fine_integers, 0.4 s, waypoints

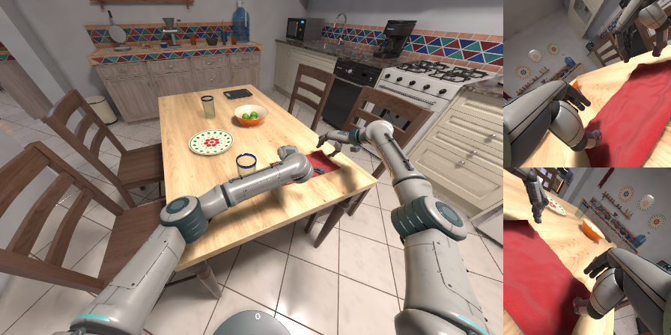R 742 -363 62, 21 16 -96, 78 57 27, 50, tips 15 15 122, 21 80 123, 4 80 123, -13 80 119, -28 82 106. L 669 -182 60, 42 -3 -91, -90 6 -42, 50, tips 15 -15 122, 21 -80 123, 4 -80 123, -13 -80 119, -28 -81 106. Camera 133 -3 539, 73 -3 -69, -4 -100 0
74182,-36326,6239,13559,26750,3652,4996,1453,1491,12184,2082,7964,12290,410,8009,12290,-1270,8024,11919,-2787,8228,10629,66896,-18200,6018,-19198,20513,-4607,5040,1529,-1466,12202,2132,-7997,12316,401,-8015,12321,-1281,-8026,11919,-2763,-8069,10621

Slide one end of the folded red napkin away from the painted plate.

73826,-36232,3030,13570,26746,3660,5027,1466,1465,12184,2079,7984,12290,414,8046,12288,-1267,8043,11921,-2783,8243,10609,66715,-17805,2851,-19179,20516,-4607,5053,1542,-1462,12204,2128,-8017,12316,404,-8024,12319,-1277,-8106,11919,-2759,-8052,10624
